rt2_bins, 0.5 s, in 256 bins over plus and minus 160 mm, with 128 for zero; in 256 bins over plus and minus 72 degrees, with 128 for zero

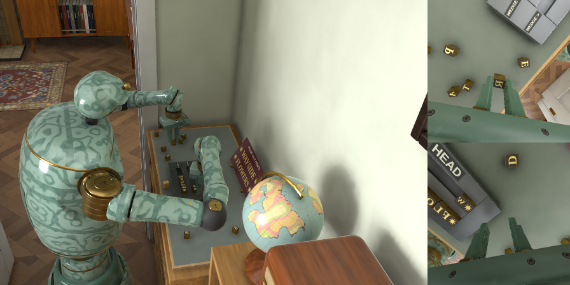R 458 -59 912, 0 1 -100, 83 -55 -1, 35. L 431 287 925, 0 0 -100, -97 -22 0, 19. Base. Camera 58 -1117 1941, 30 76 -58, 94 -33 5

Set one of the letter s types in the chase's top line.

0 162 29 127 128 128 88 174 117 26 128 128 128 102 237 128 128 128
